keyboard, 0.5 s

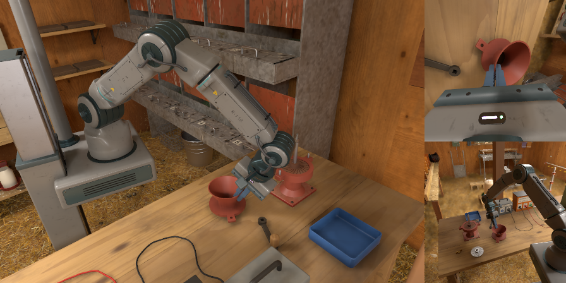R 45 573 680, -39 86 32, -69 -50 53, 3. Base. Camera 638, -3 50 87, 100 6 0

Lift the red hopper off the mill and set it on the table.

> a1 f8 z23
